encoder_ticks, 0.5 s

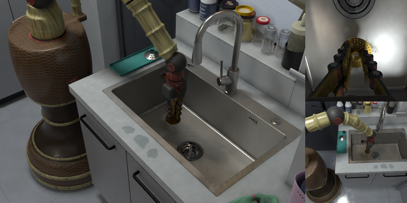R joints -20 46 29 66 0 40 20, 671 228 698, -2 -1 -100, -2 -100 1, 19. Torso joints 165. Base. Camera 1548 -553 1793, -60 46 -65, 62 78 -2
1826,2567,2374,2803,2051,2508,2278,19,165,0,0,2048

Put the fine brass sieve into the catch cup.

1857,2804,2259,2562,2048,2618,2248,0,165,0,0,2048
